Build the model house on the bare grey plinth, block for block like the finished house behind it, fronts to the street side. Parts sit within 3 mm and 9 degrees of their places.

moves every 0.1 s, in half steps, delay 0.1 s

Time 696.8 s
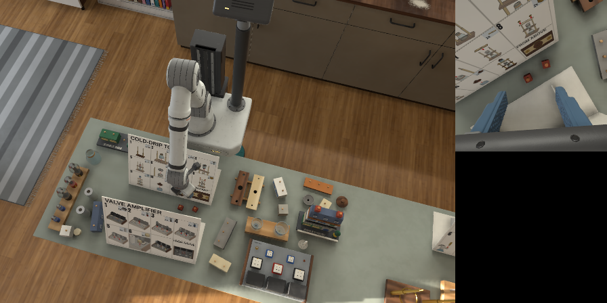C566 R472872363503600506579501439063e474741418

R624534484496470501500
R628532492496470501500
R627534496498472499500
R627534498498472499500
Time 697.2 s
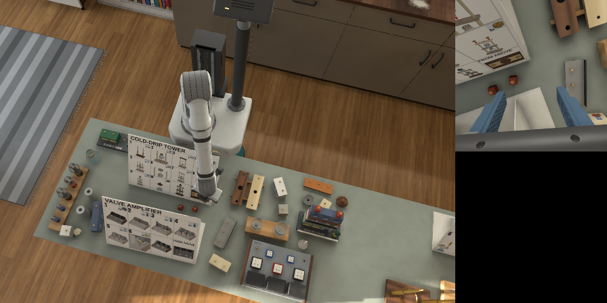C566 R495878361501600504589501455066e486745410

R627534498498472499500
R627534498498472499500
R627534498498474499500
R629534497498474499500
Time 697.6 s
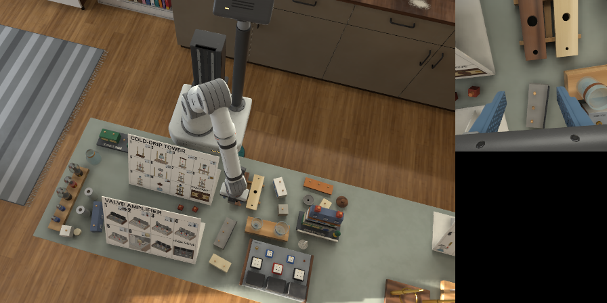C566 R525886361500600503597501475066e501751405

R629534497498476499500
R627534498498478499500
R627534498498478499500
R625536498498480499500
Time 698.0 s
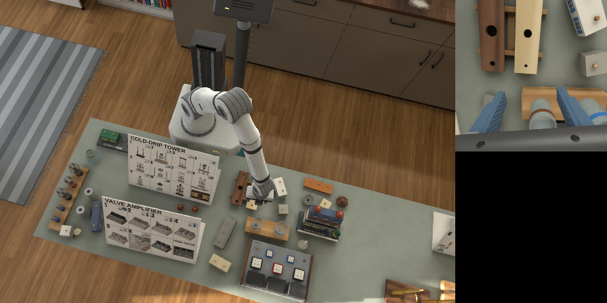C566 R548892361499600501600501490066e517759402

R619542498498482499500
R609548498500486498500
R576548498500490498500
R543544500500494498500
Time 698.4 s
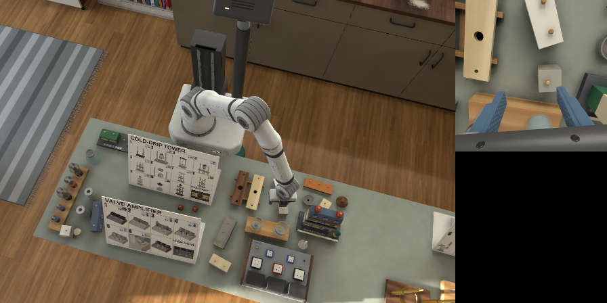C566 R572900361499600501600501502066e531771400

R516528500500496498500
hold
hold
hold
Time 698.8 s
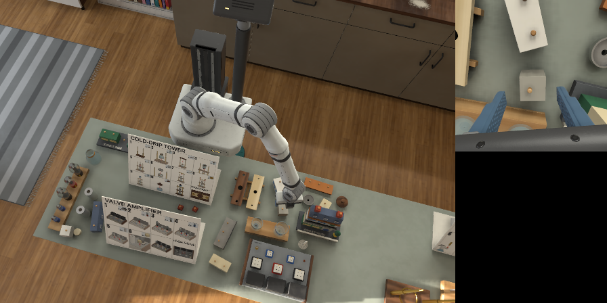C566 R575905360500600500600500504066e534774399

R502516491504506499495
R504536483508510500494
R500554484511510502500
R500560492508508500500
